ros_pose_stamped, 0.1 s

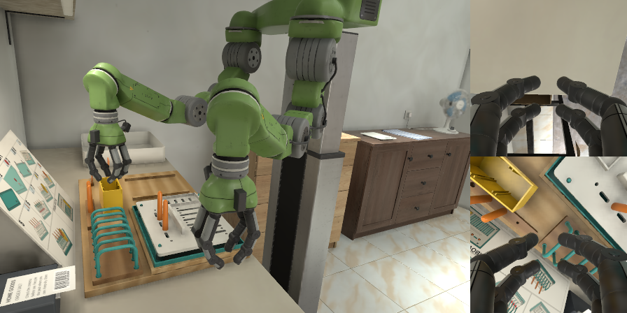R 582 16 958, 0 0 -100, -71 71 0, 21, tips 19 -19 147, 18 19 146, -18 18 146, -18 -18 147. L 437 460 956, 0 0 -100, -100 1 0, 18, tips 18 16 146, 18 -17 147, -18 -17 147, -18 17 147. Base. Camera 653 882 1274, -45 -85 -28, -89 45 7
right_pose: {position: {x: 0.5824, y: 0.0161, z: 0.9581}, orientation: {x: 0.382, y: -0.924, z: -0.001, w: 0.002}}
right_gripper: {position: 0.0212}
right_thumb: {thumb_x: 0.0187, thumb_y: -0.0186, thumb_z: 0.1465}
right_index: {index_x: 0.0184, index_y: 0.0186, index_z: 0.1461}
right_middle: {middle_x: -0.0184, middle_y: 0.0180, middle_z: 0.1465}
right_ring: {ring_x: -0.0184, ring_y: -0.0183, ring_z: 0.1468}
left_pose: {position: {x: 0.4370, y: 0.4599, z: 0.9561}, orientation: {x: 0.704, y: -0.710, z: 0.000, w: 0.002}}
left_gripper: {position: 0.0175}
left_thumb: {thumb_x: 0.0185, thumb_y: 0.0164, thumb_z: 0.1463}
left_index: {index_x: 0.0184, index_y: -0.0171, index_z: 0.1468}
left_middle: {middle_x: -0.0184, middle_y: -0.0168, middle_z: 0.1468}
left_ring: {ring_x: -0.0184, ring_y: 0.0167, ring_z: 0.1465}
base: {forward: 0.0000, left: 0.0000, turn_left: 0.000}

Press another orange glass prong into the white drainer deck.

right_pose: {position: {x: 0.6146, y: -0.0259, z: 0.9525}, orientation: {x: 0.381, y: -0.924, z: 0.002, w: -0.001}}
right_gripper: {position: 0.0214}
right_thumb: {thumb_x: 0.0188, thumb_y: -0.0189, thumb_z: 0.1464}
right_index: {index_x: 0.0184, index_y: 0.0188, index_z: 0.1461}
right_middle: {middle_x: -0.0184, middle_y: 0.0181, middle_z: 0.1464}
right_ring: {ring_x: -0.0184, ring_y: -0.0183, ring_z: 0.1469}
left_gripper: {position: 0.0174}
left_thumb: {thumb_x: 0.0185, thumb_y: 0.0163, thumb_z: 0.1463}
left_index: {index_x: 0.0184, index_y: -0.0170, index_z: 0.1468}
left_middle: {middle_x: -0.0184, middle_y: -0.0167, middle_z: 0.1469}
left_ring: {ring_x: -0.0184, ring_y: 0.0164, ring_z: 0.1465}
